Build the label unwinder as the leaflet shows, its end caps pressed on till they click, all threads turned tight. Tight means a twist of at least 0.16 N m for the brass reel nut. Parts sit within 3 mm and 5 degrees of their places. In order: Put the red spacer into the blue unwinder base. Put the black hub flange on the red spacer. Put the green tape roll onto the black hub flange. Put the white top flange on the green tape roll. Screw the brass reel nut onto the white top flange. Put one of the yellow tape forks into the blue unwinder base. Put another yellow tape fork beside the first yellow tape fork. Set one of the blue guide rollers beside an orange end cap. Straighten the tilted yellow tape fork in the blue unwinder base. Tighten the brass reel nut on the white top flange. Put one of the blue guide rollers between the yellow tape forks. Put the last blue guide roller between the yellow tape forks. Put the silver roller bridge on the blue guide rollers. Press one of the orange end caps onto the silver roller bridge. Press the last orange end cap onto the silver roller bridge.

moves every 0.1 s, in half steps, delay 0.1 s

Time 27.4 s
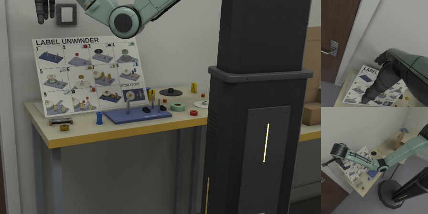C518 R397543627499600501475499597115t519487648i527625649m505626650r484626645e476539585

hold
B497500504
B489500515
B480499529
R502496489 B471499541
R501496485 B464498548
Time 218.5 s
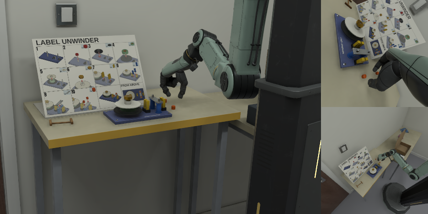C518 R517615650510596527407500537016t519531649i520580650m508552590r486549580e561574545

R499538496
R499540496
R500536498
R500526498
R500514500
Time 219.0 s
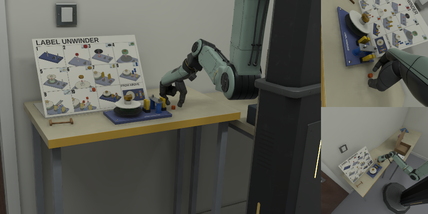C518 R517624649511596527407500538016t519531649i520580650m508552590r486549580e561574544

hold
hold
Rt500502500i500499500
Rt501507499i501495499m500500497r500500498
Rt501511498i501490498m500499496r500500496
Rt501511497i501490497m500500496
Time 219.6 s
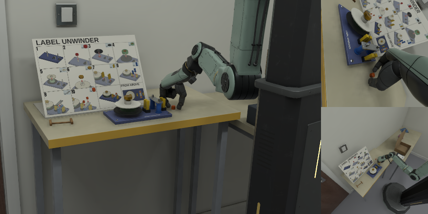C518 R517626649511596527407500538009t520536648i521577649m508552588r486549578e561574543

Rt500508498i501492498m500500496r500500497
Rt499495502i499505502m500501504r500500503
Rt500499501i500501501m500500503r500500502
Rt501505499i501495499m500501498r500501498
R500498500t501511497i501490497m500500496r500500496
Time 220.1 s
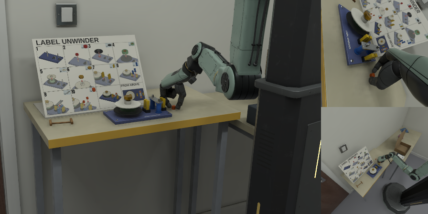C518 R517626649511596527407500538005t520539648i521574649m508552587r486549577e561574543

R500488500i501492498m500500496r500500497
R500476498500498500500m500500496r500501497
R497458497500486500500r500501497
R493444496500474500500t501508498i501492498m500500496r500501497
R480440492500462500500m500500496r500501497
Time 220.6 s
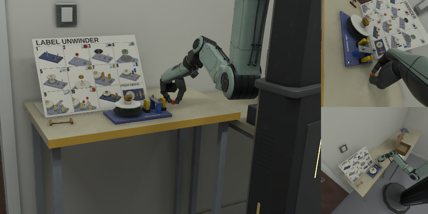C518 R517619649509596528405499531001t520542647i522571649m508553580r486550571e561574544

R466444487500450500500t501509498r500501497
R454454480500446498500i502491498m500501498
R447466477498446499500
R441482477498452500500
R443494476498460500500t501510497i501490496r500501499
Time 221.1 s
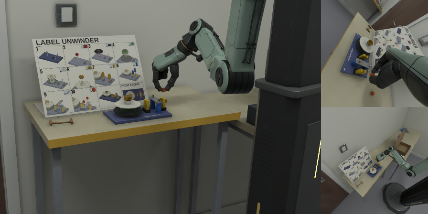C518 R505606644496595530401500486001t520542648i522571650m509554576r486551568e558573555

R454502480498474500500
R468506487498486500500
R484506493
Rt501507499i500494499m500500499
Rt501503500i500497500
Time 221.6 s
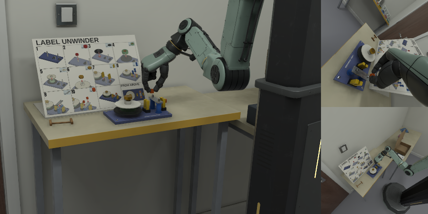C518 R496607640491596528405501469001t519542648i522571649m509554576r486552567e555572559

Rm500500501r500499501
Rt501504499m500500502r500499502
Rt501506499i501495499m500500502
hold
hold
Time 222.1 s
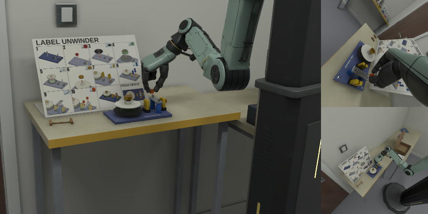C518 R496607640491596528405500469002t520542649i521572650m509554577r486551569e555572560

hold
R502500500
R504502499498500500500
R506502499
R506502499
hold
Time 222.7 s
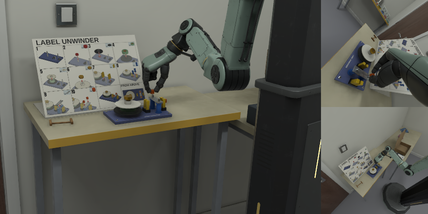C518 R497608640491596527405500469001t520542649i522572650m509554578r486551569e556572560

hold
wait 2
R500498500498500500500
R500500500
R500504500
R500508498
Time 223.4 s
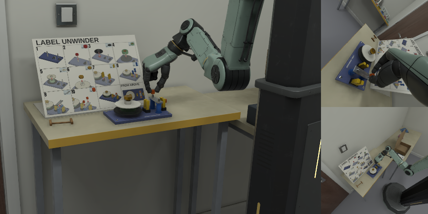C518 R497608640491596526405499469001t520542649i522572650m509554578r486551569e556572560

R500508498
R500508500
R500508500
R500506500
hold
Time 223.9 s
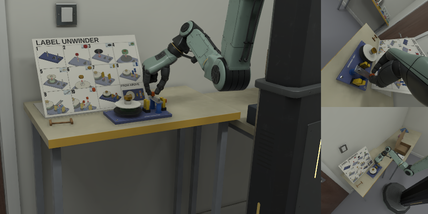C518 R497610640491596526405499469001t520542649i522572650m509554578r486551569e556572559

hold
Rt501506498i501492498m500499502r500500501
R500502500t502512496i502487496m500500501
R500506500t502516495i502484494r500500499
R500508500m500501498
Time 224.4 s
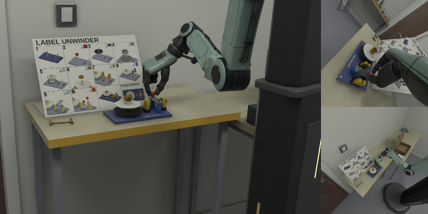C518 R497610640491596526405499469001t520542649i522571650m509553579r486551570e556572559

R500506500t502516495i502484495
R500506500m500500498r500501499
R500510500t503520493i503482493
R500512500t503524491i504478491
R500514500t504527489i505475489
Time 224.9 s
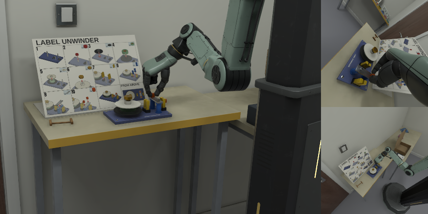C518 R497611640490596526405499469000t519542649i522569650m509554576r486552568e556572559

R499514502t505530487i505473487
R499516502t506533485i506470485
Rt506534485i506469485
R499502504t502531486
hold
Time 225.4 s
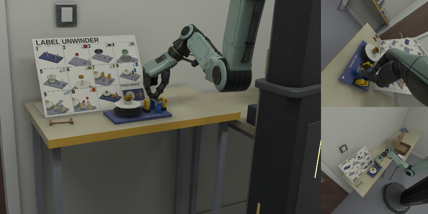C518 R497612639490596526405499469000t522546647i523565648m509554576r486552568e556572558

hold
hold
hold
hold
R499502502500500500500
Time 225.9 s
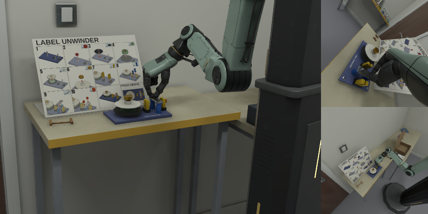C518 R497612639490596526405499469000t522546648i523565648m509554576r486552568e556572558

hold
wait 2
Ri505473486
Rt501522490i503481491m499500502r500499502
Rt499503497i500499498m499499506r500497507
Rt498488501i498514502m500499511r500499508
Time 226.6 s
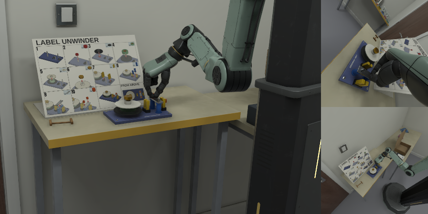C518 R498612639490596526405498469000t521546648i522564648m508554577r486552568e556572558

Rt498484502i498517502m500499506r500499507
Rt498484502i498517502m500500503r500499506
Rt499493500i499506500m500500503
Ri499500500
R502498501t500495501i500498500m500500503
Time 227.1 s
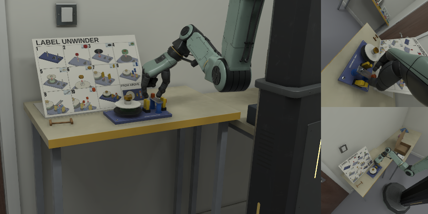C518 R497613639490596526405499469014t520534648i520583650m508552587r487549580e556572558

R501488504t500495501
R500478508t500495501
R502470518
R506468527t500501500
R513476546t500502500
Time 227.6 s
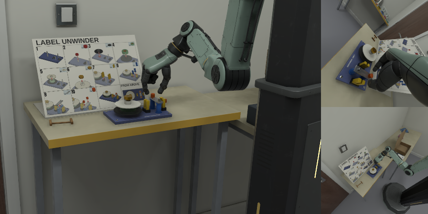C518 R497608641490596526405499469018t519529649i520581650m508552589r486549580e556572560

R519490563501500498500
R527512578
R532532585t500501500
R532536583502500500500
R528534574504500499500
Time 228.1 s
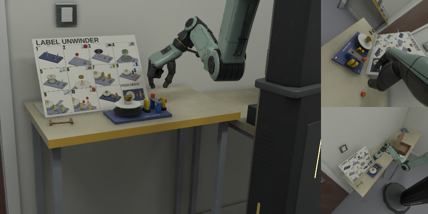C518 R503609659491596526405500469016t520531649i520581650m508552589r486549580e554567575

R522526557
R514520540
R507510521
hold
R500500500
